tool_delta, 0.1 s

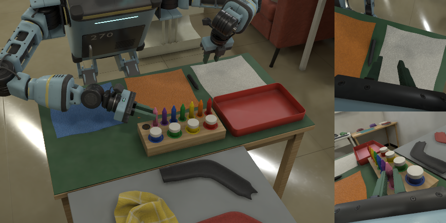R -37 881 974, 95 27 -12, -12 -1 -99, 15. L 183 861 1277, -13 94 32, 94 1 35, 37. Base. Camera 1731, 1 67 75, 100 -1 0

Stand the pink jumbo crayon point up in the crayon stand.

R495500501500500500495 B500500500
